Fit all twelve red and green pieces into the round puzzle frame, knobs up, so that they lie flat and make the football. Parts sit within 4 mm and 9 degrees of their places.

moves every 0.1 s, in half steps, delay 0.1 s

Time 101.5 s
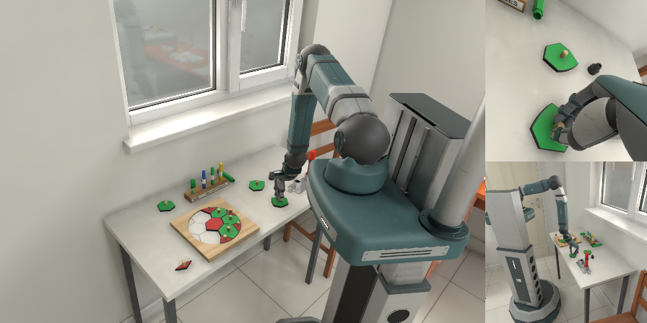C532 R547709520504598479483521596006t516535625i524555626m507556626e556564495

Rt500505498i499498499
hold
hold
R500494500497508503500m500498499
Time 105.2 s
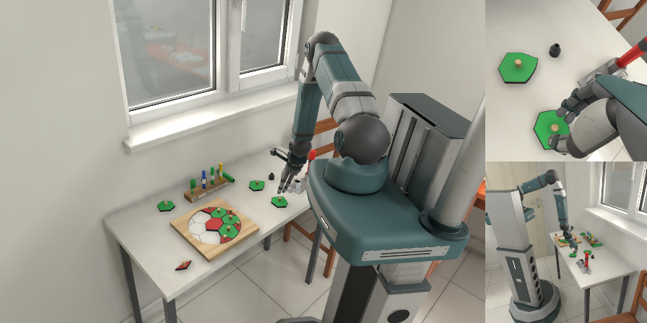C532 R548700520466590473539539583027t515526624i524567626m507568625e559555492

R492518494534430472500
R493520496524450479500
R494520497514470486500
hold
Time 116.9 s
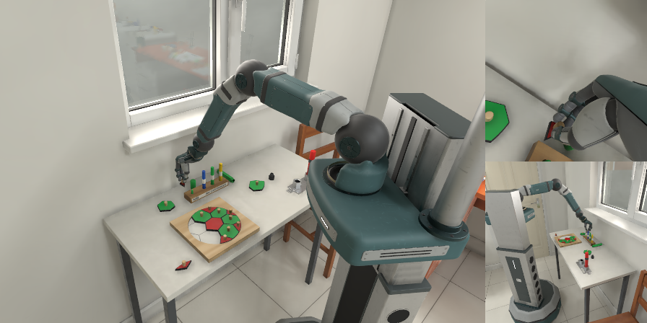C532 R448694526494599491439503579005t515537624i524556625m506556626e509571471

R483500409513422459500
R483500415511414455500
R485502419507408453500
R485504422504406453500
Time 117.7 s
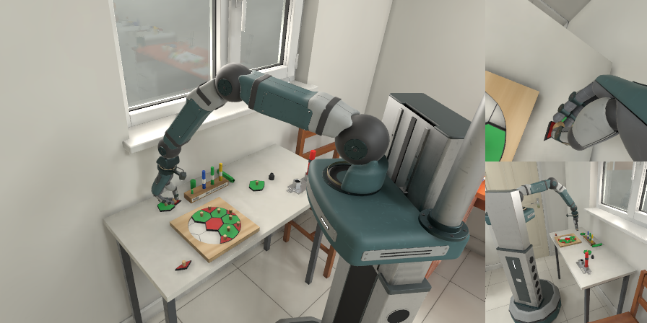C532 R444694491539585536420551468004t515537624i524556625m506556626e497570455

R493508434489400466500
R493510434486400469500
R495512432482400473500
R495514432480402477500
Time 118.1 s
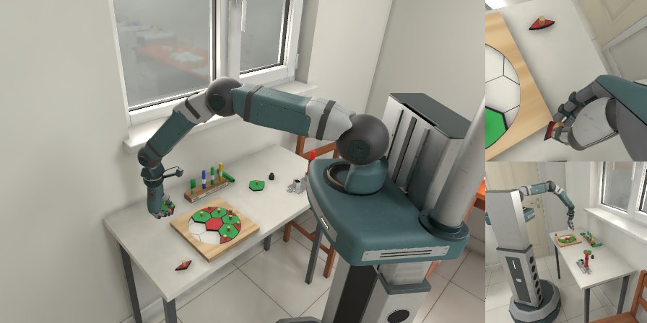C532 R441696477525580555476560424004t515537624i524556625m506556626e492577446

R493524434479410482500
R493534439479420484500
R496542456484442490500
R499544476490468496500
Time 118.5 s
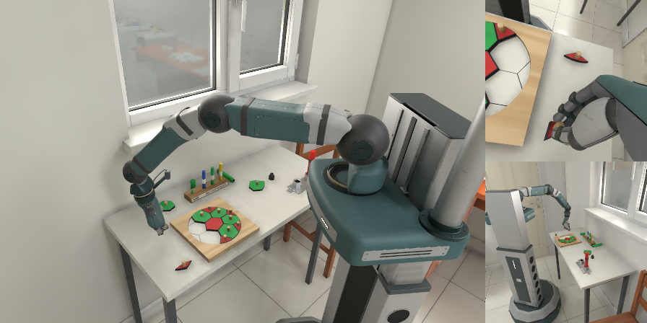C532 R439701463501586551537547420004t515537624i524556625m506556626e489585438

R499534493496486499500
R499520501
R500510506t502504499m500497499
R500506506
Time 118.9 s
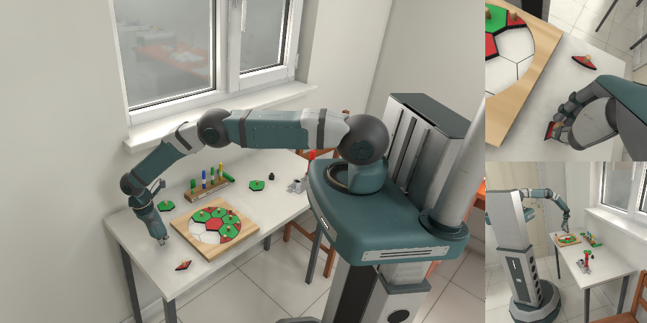C532 R438708460495588547551543425005t515536624i524556625m506556625e489593436

hold
R499502501
hold
hold
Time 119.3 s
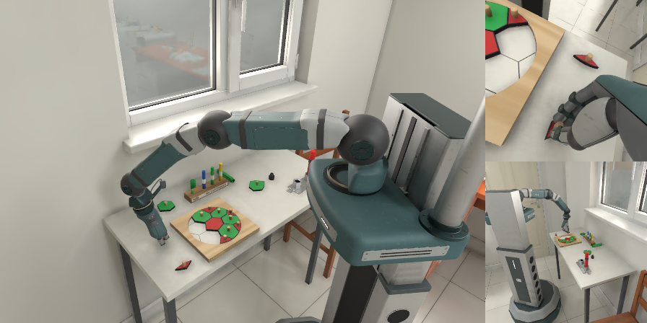C532 R438709460495588547550543425005t516536625i524556625m506555625e489594437

Rt500504499i499498499m500499499
R499500501500502500500t500501500i500499500m500499500
Rt500499500i500501500m500501500
R499500501t500497500i500503500m500503500
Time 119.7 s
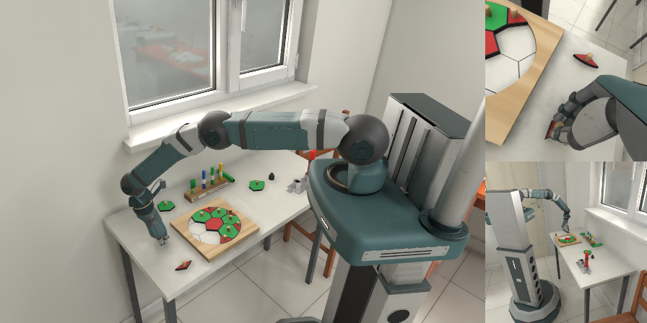C532 R438709460496588547550543425005t516535625i524556625m506555625e489595437

R499496504t500495500i500505500m500506500
R499490504501502501500t500489500i501512500m500513500
R499482501506514506500t499493500i500509500m500510500
R499480499511532509500i499506500
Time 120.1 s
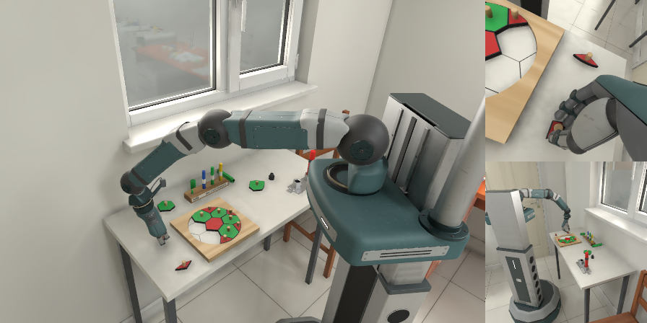C532 R438707461496588548548544424021t516528625i525564625m506564625e489594437

R497482497518556516500
R496486499521578524500
R494490500520592528500
R494492503515600533500
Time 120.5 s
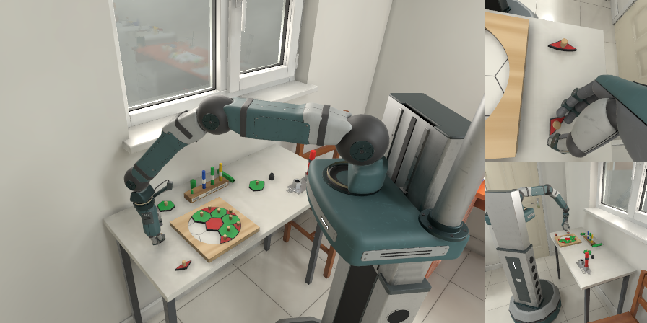C532 R438704461509581558505558418027t515526625i524567625m506568625e488584437

R494494506510602535500
R496496507503604537500
R496498507497604540500
R497498508491604542500
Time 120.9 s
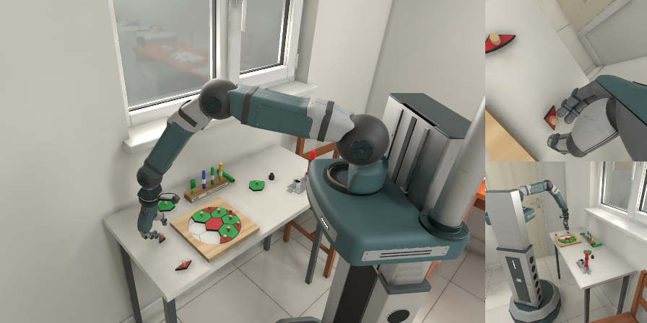C532 R437703462527582550443556440027t515526625i524567625m506568625e490575439

R500498508486602542500
R503500508480600545500
R503504508477590545500
R504504507476578541500
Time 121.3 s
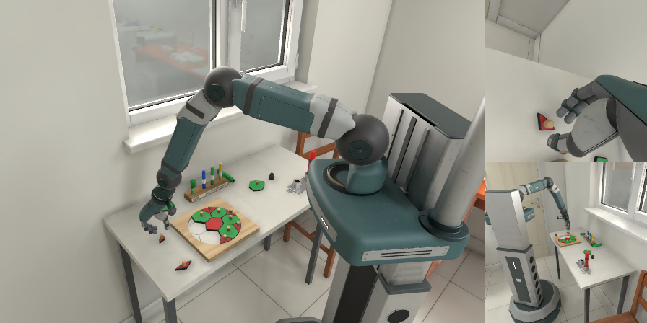C532 R437703463524596516403524504027t515526625i524567625m506568625e492568442

R504506507480556531500
R504506504487534521500
R501506501493516510500
hold
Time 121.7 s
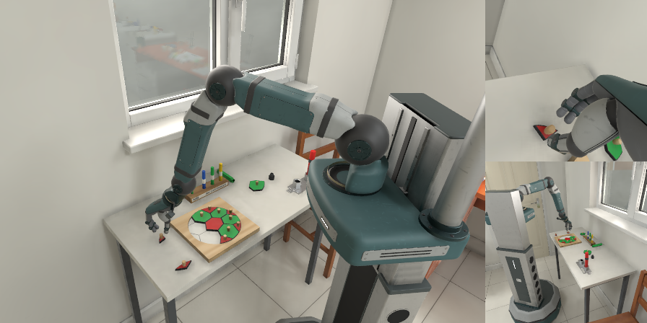C532 R437705463507600498407507537027t515526625i524567625m506568625e493568445

R500500500500500500500
hold
Rt500507500i500495500m500495500
R501504499
R503508494i500495500m500495500
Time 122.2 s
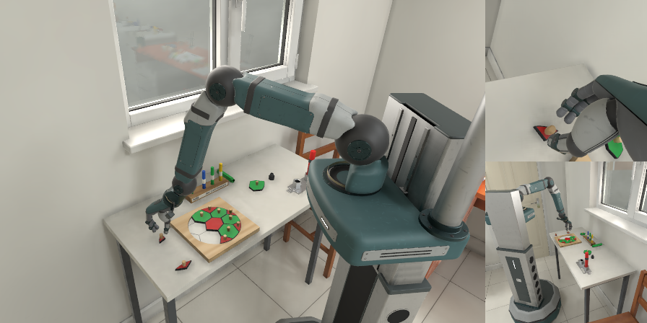C532 R437705463506600497408507538025t515527625i524567625m506567625e493569445

R503514494500498500500t500506500i500495500m500495500
R501518496t500505500i500495500m500495500
R501518499t500505500i500495500m500495500
R500514500t500506500i500494500m500495500
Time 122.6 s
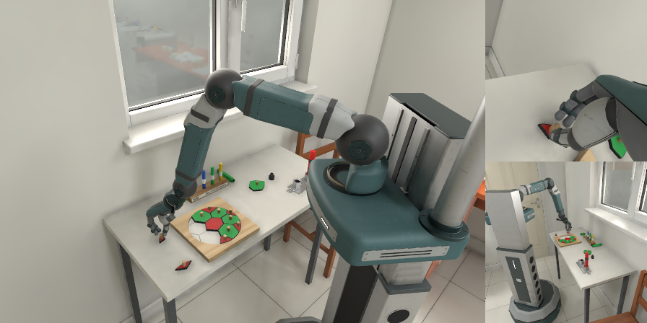C532 R438707462506600498407507537011t515535625i524560626m506560625e492571445

R500508500t500506500i500494500m500495500
Rt500503499i500499500m500499500
Rt500505498i499499499m500499499
hold
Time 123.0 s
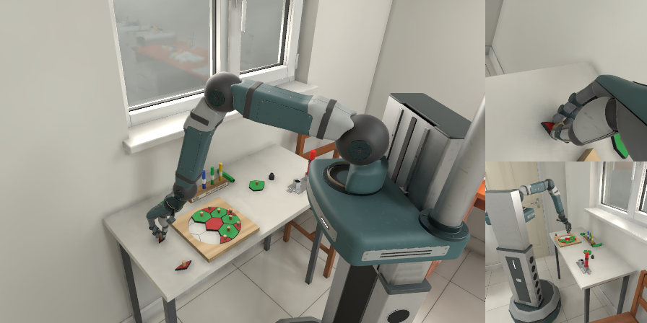C532 R438709462506600498407507537004t515537626i524556626m506557626e492572445

Rt500505498
R501498501m500498499
R508486506500502500500
R517470514500504500500
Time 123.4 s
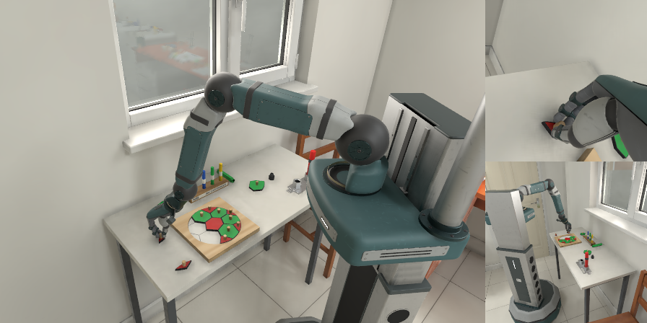C532 R438709462506600498407507537005t515538625i524557626m506558625e492572445

R544462538501510501500
R572462561501516501500
R587474574503522503500
R587490574503522503500
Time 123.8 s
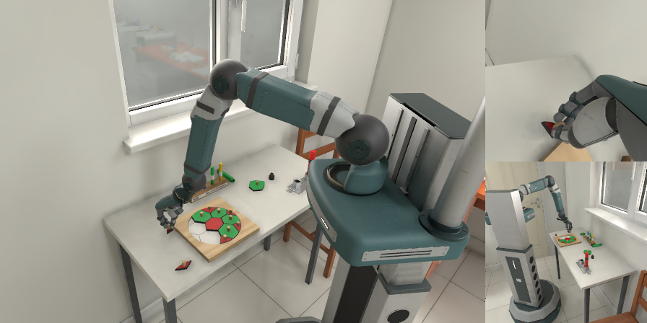C532 R447702469505600498410506543005t515538625i524557626m507558625e496564450

R568506557501516501500
R542514537500510500500
R521512518500506500500
hold
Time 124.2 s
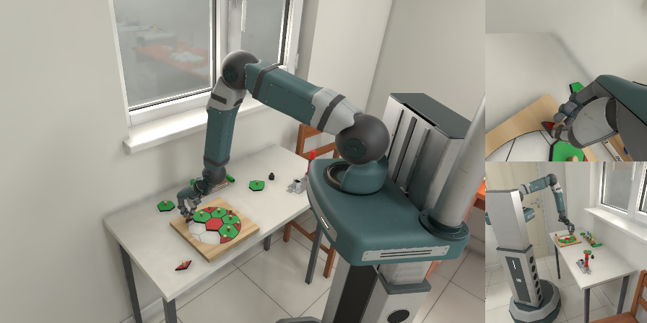C532 R460702481503600498416504554005t515538625i524557626m507558625e502563458

hold
hold
hold
hold
R500500500504494499500
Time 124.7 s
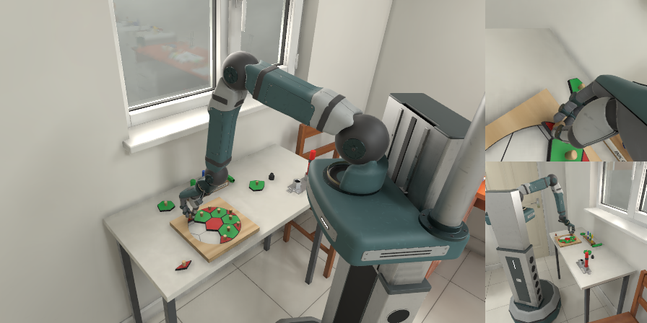C532 R461703482503600498417504555005t515538625i524557626m507558625e502563459

R501504499507490499500
R501506499
R501508499
R500508500
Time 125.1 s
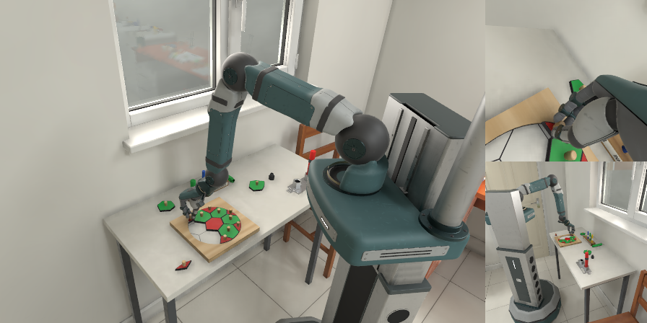C532 R462704482504600502414503551005t515538625i524557626m507558625e502564459

R500510500
R500508500
R499508501
R499506504501502501500
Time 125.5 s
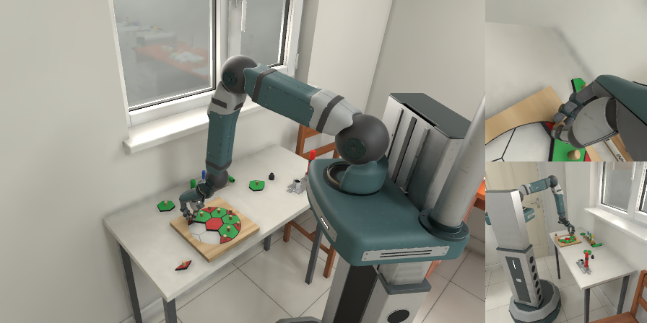C532 R462705482504600502414503551005t515538625i524557626m507558625e501566459

R499504504
hold
R500502500500500500500
hold
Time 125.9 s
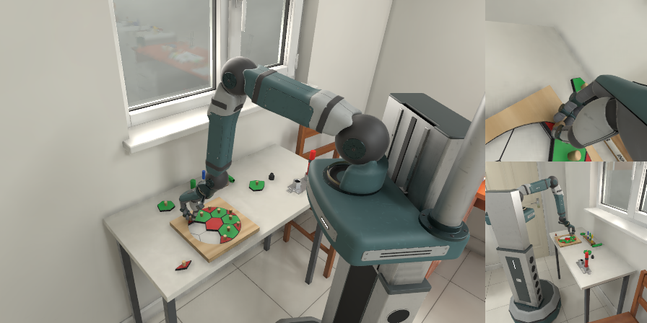C532 R461706482503600502415502552005t515538625i524557626m507558625e501567460

hold
R501500499t500503499
Rt500501500i500499500m500499500
Rt500499500i500501500m500501500
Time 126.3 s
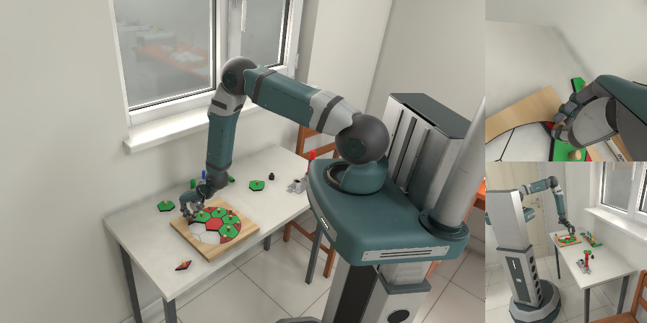C532 R462706482503600502415502552005t515538625i524557626m506557625e501567460

Rt500497500i500503500m500503500
R500496500t500495500i500506500m500506500
R500488500t500488500i500511500m500512500
R497468503t500491500i500508500m500508500
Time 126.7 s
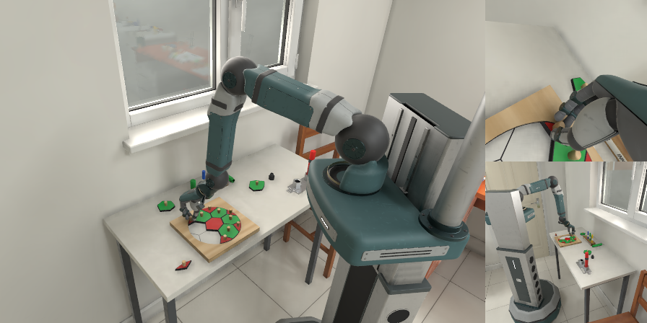C532 R462706482503600502415502552012t515534625i524561626m507562625e501567460

R489450508499502499500m500504500
R465442530494504494500
R436446555492504491500
R414476575490506487500
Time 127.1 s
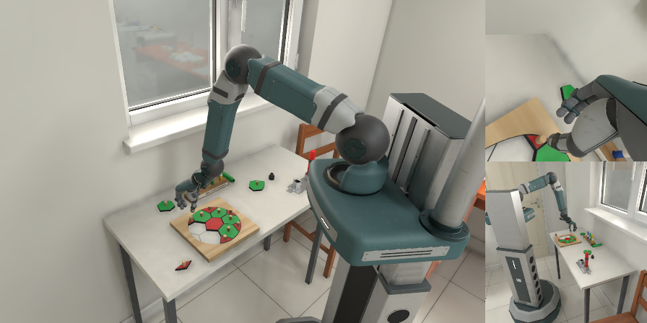C532 R457696486506600499415505553026t515526625i524568626m507568625e503559459

R405512583487506487500
R411540578487506487500
R425548566490506490500
R449544545494504494500
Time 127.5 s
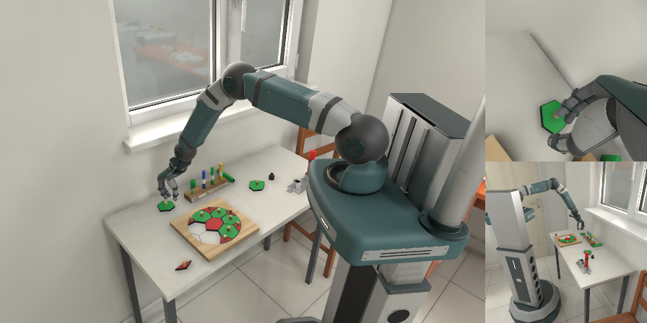C532 R438699502515598490419518556027t515526625i524568626m507568625e502570462

R473534524
R490520510500500500500
hold
hold
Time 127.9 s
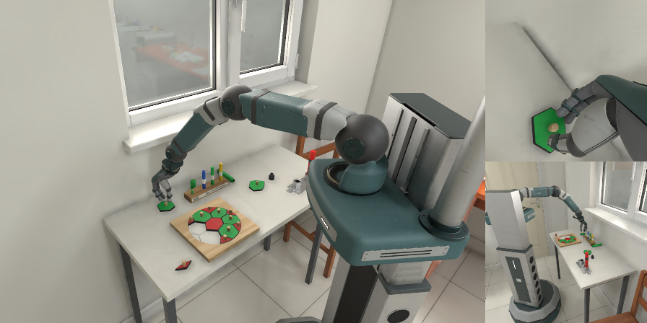C532 R433704507518598488420521556027t515526625i524568626m507568625e501586463

hold
R500506500t500506500i500494500m500495500
R500514500
R499518499t500506500i500494500m500495500
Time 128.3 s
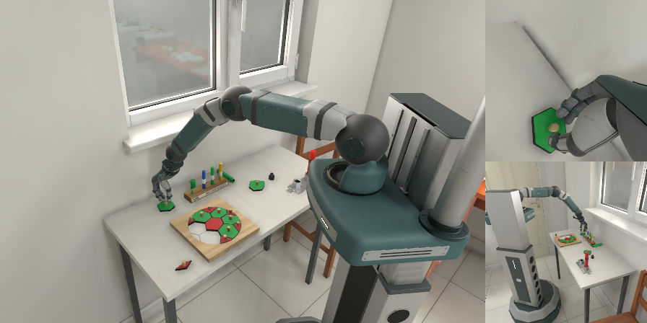C532 R433706507517598488420521556022t515528625i524565626m507565625e501586463

R499518499t500505500i500493500m500495500
R500516500t500505500i500494500m500495500
R500510500t500505500i500493500m500495500
Rt500505500i500493500m500494500
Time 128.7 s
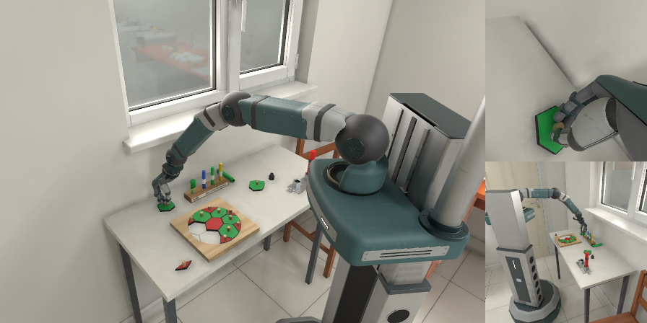C532 R433709507517598488420521556009t515535625i524558626m507559626e501590463

R500502500t500502500i500493500m500494500
Rt500504499i499497499m500498499
Rt500506498i499499498
Rt500506498
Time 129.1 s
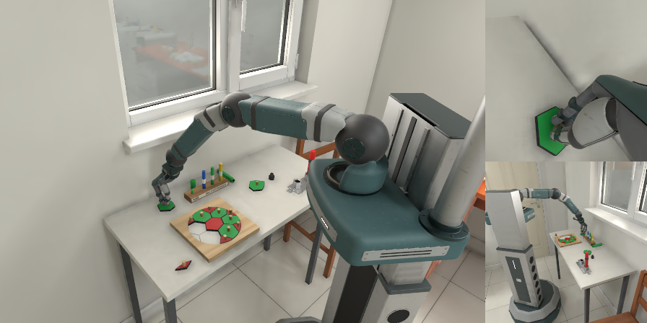C532 R433709507517598488420521556004t515535625i524552626m507556626e501591463

R501500499
R499492499503492497500
R499482499506480492500
R497478494511456483500
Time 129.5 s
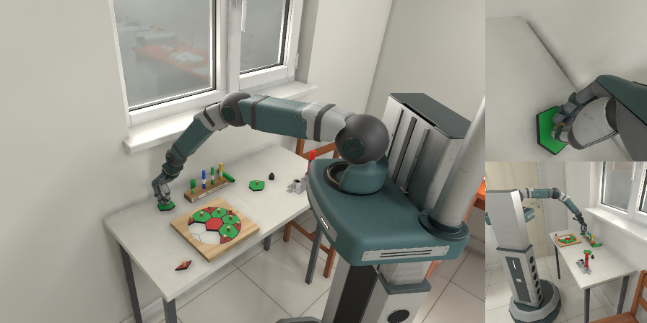C532 R433708507519598490418521553005t515537625i524555625m507558626e501590463

R496480493516432476500
R496486490518414470500
R497490489518404468500
R500494486517400469500
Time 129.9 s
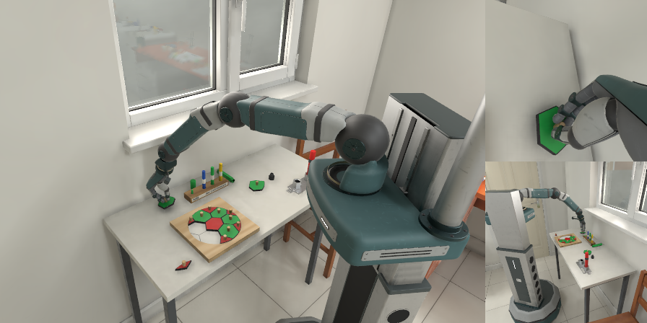C532 R433705506535592516406534510004t515537625i524555625m507558626e500590461

R503498486516398470500
R506498489514398472500
R507500493511398475500
R510502493510398476500
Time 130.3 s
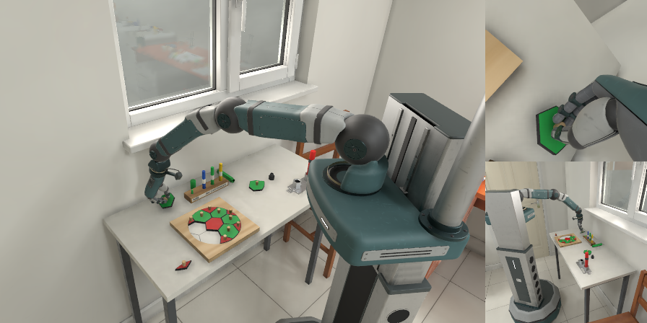C532 R433703505528581551431554452004t515537625i524555625m507558626e498593458

R510502493507396476500
R510502496504398479500
R510502499501400479500
R511502500499404482500
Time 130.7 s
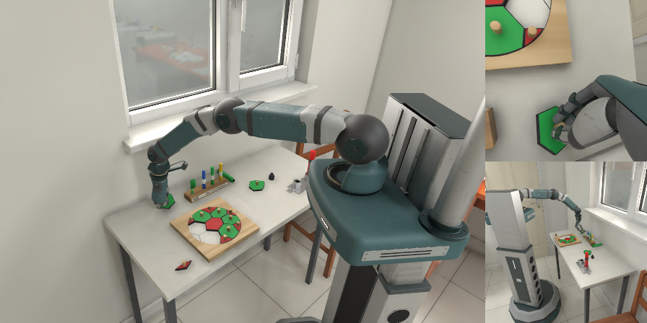C532 R434704504496576564490564424004t515537625i524555625m507558626e497593457

R510504501497412486500
R508506503497430489500
R506510503496452493500
R500516503499476496500
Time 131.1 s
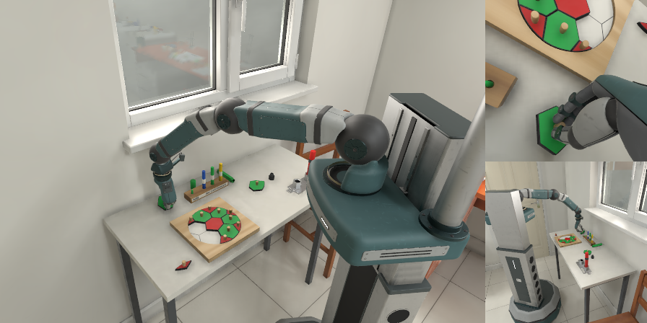C532 R435705504469579553539561431004t515537625i524555625m507558626e498594457

R496520504
R497520506t501503499m500497498
R499518504500500500500
hold
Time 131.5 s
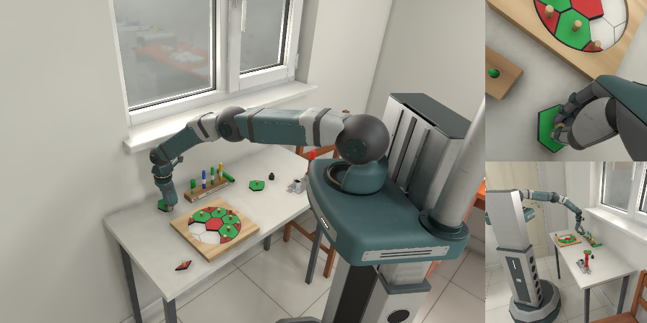C532 R434709505466580550545560434006t516534625i524554625m507557625e499600457

R499504501
hold
Rt499507498i500500501m500499500
Rt499506498i500500501
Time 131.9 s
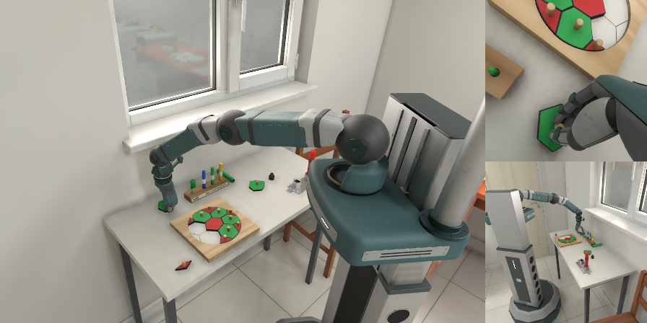C532 R434709505466580550545560434007t517533625i524554625m507557624e499602457

Rt500502500i500500499m500499500
R497504503t500499500i500501499m500501500
R496502504t500497500i500504500m500503500
R496500507t500495499i500506500m500506500
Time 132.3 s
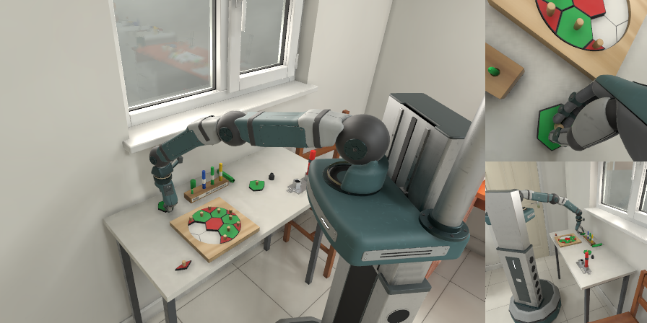C532 R434709505467580550545560434009t517532626i524555625m507557624e499603457

R496498507t499492499i501513500m500513500
R494492508501504501500t499494500i500512500m500514501
R496478504501512501500t499497500i500507500m500514501
R497462500501524504500t499500500m500511501
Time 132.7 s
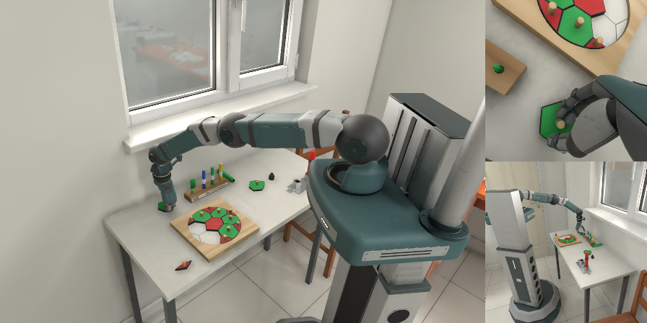C532 R433708507467580550544560433027t516525625i524567625m507567624e500604457

R494456497506548511500m500501500
R496460496506574517500m500495500
R494472494503592520500m500493500
R492482497500598523500
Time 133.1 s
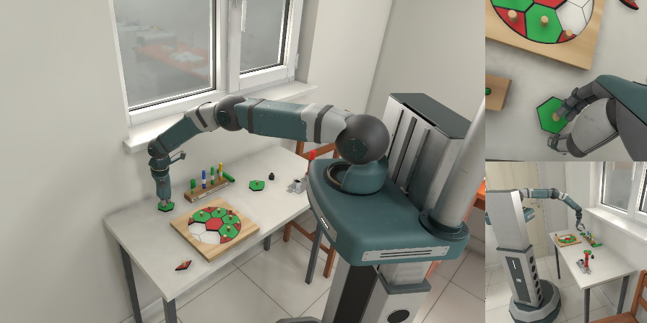C532 R433699507484576563508565424029t515526625i524568625m507571625e498591458

R492492497497602525500
R492496500493604530500
R493498501490604532500
R494500503489602534500
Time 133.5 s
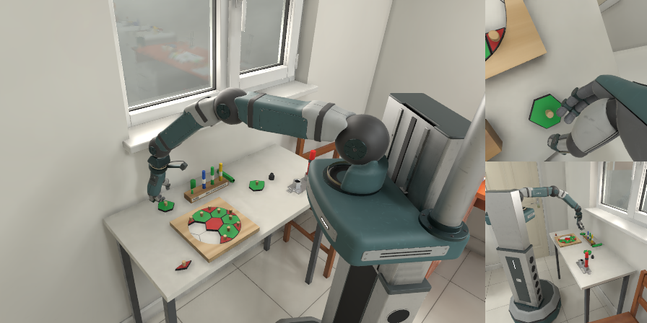C532 R432698507517578560443557441027t515526625i524568625m507568625e497586458

R497504503484602535500
R500506506481602538500
R501510507479600541500
R503512506476598541500
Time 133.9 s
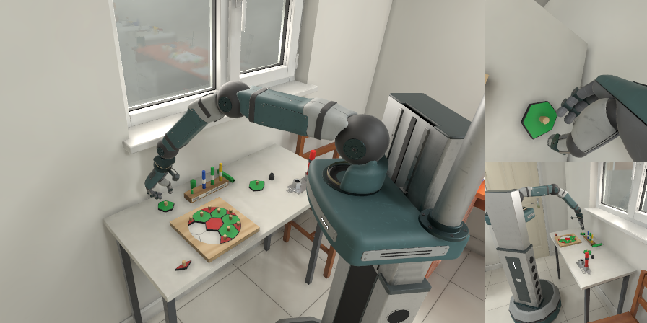C532 R433699507529590531405532495027t515526625i524568625m507567625e499582460

R503516506473590541500
R506518506476578538500
R506520503483556528500
R504516501487534518500
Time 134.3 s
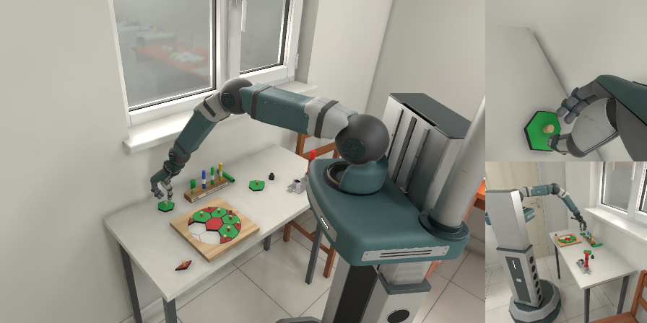C532 R433703507512599500413510549027t515526625i524568625m507567625e500581462

R503512500494516508500
R501504501
hold
hold
R501506501494512506500t500506499i500496500m500496500
